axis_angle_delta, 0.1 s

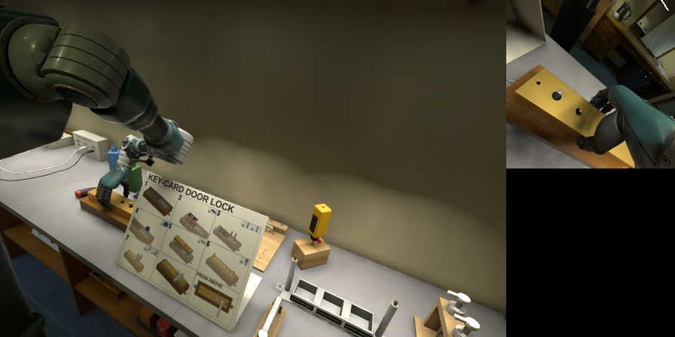R 399 99 66, 1 5 -100, -96 29 0, 54, tips 15 12 124, 21 81 125, 4 81 125, -12 81 122, -27 76 109. Base. Camera -308 -490 637, 90 10 -42, 17 -98 11

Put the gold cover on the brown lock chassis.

position: 0.0 0.0 -0.1; rotation: 0.16 -0.04 0.99 0.2; gripper: 4.0; thumb: 0.0 2.7 -0.5; index: 0.0 -1.7 -0.3; middle: 0.0 -0.8 -0.2; ring: 0.0 -0.4 0.0; little: 0.0 0.0 0.0
base: 0.0 0.0 0.0
